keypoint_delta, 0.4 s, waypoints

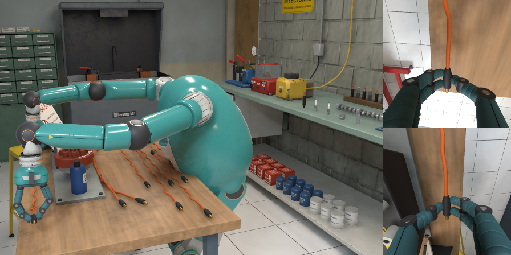R -689 521 1670, -10 99 11, -94 -6 -35, 10, tips 0 -15 145, 12 13 146, -12 12 146. L -460 521 1053, -1 99 -13, 94 6 35, 10, tips 0 14 145, 12 -13 147, -12 -12 146. Base. Camera 595, 0 25 97, 100 1 0

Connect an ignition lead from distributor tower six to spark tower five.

R521339498484501493503500501t500519491i500485494m500486494 L512343522484499495503499502t500481492i500516494m500515494
